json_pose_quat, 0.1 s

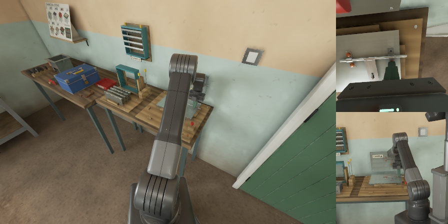R 654 -309 45, 0 0 -100, -63 -78 -1, 0. Base. Camera -85 -12 698, 73 -10 -68, -13 -99 0
{"arm": {"position": [0.654, -0.309, 0.045], "rotation": [0.002, -0.942, 0.335, -0.002], "gripper": 0.000}, "base": [0.000, 0.000, 0.000]}

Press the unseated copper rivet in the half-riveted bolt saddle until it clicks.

{"arm": {"position": [0.654, -0.309, 0.039]}}
